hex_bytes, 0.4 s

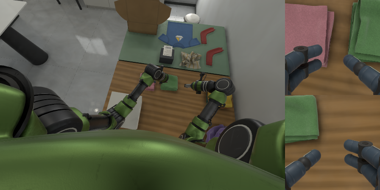R 336 699 321, 2 93 37, 99 3 -14, 32, tips 0 -25 145, 12 24 146, -12 24 146. L 121 756 400, -4 95 31, 99 9 -14, 30, tips 0 24 145, 12 -23 146, -12 -22 146. Base. Camera 871, 0 94 35, 100 0 0

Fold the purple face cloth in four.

7F180B7F3800800800BE48008008008008008008008008007F280A7F1800800800C3A8008008008008008008008008004B75B0806
